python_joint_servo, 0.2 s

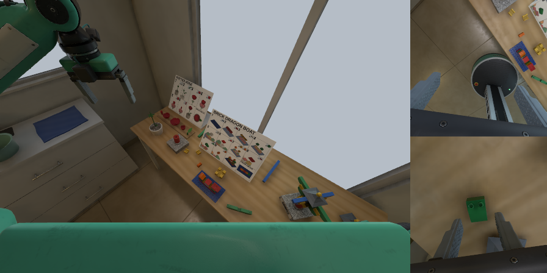R joints -7 97 -70 98 87 -13 -108, 164 -665 62, -1 0 -100, 92 40 -1, 48. L joints 94 55 -64 113 104 -115 62, 491 284 578, 0 0 -100, 0 -100 0, 110. Torso joints 792. Base. Camera 131 -1 828, 64 0 -77, 0 -100 0
right.servo_j([-0.118, 1.695, -1.226, 1.703, 1.521, -0.230, -1.889])
right.gripper.move(0.048)
left.servo_j([1.633, 0.965, -1.123, 1.975, 1.817, -2.010, 1.074])
left.gripper.move(0.110)
torso.move(0.792)
base.move(0.000, 0.000, 0.000)

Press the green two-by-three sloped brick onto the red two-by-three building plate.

right.servo_j([-0.120, 1.636, -1.221, 1.649, 1.503, -0.236, -1.864])
